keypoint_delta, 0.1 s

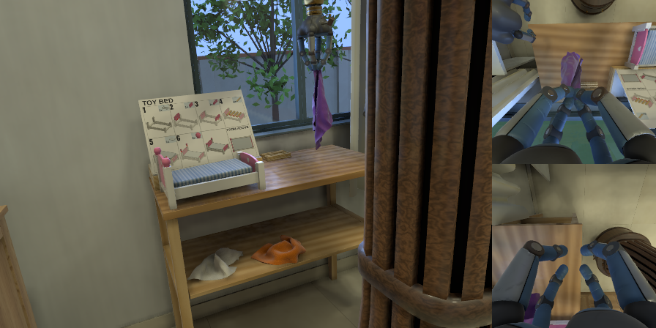R 512 236 1265, 0 100 0, -42 0 -91, 42, tips 0 -31 179, 31 0 179, 0 31 179, -31 0 179. L 271 -8 1349, 0 100 0, -42 0 -91, 0, tips 0 9 178, 12 2 179, -1 -10 181, -12 -2 180. Base. Camera 1144, -2 26 97, 100 8 0

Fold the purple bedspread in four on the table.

R500500500502501505499500496i500500500m500501500r499500500 L505511511499500500499500500t500480487i470498479m501533476r532502477 B500500500
